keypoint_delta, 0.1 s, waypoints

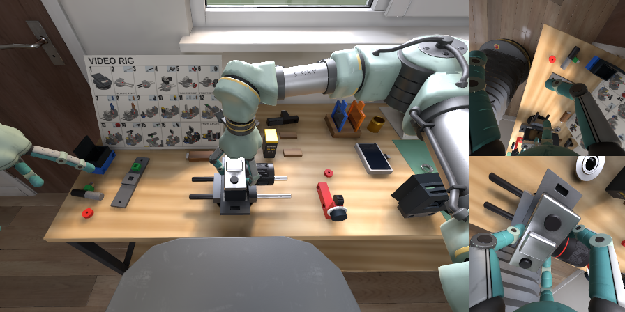R 16 447 335, 2 100 0, 100 -2 3, 63, tips 0 -46 146, 32 18 145, -32 17 145. L -403 375 246, 0 100 0, -78 0 63, 120, tips 0 6 145, 86 -49 137, -86 -49 138. Base. Head -1 49. Camera 566, 0 76 65, 100 0 0

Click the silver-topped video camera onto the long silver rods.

R500510500514500500485500500t500534489i478473486m522476488 L500500500t500500500i501500500m500500500 B500500500
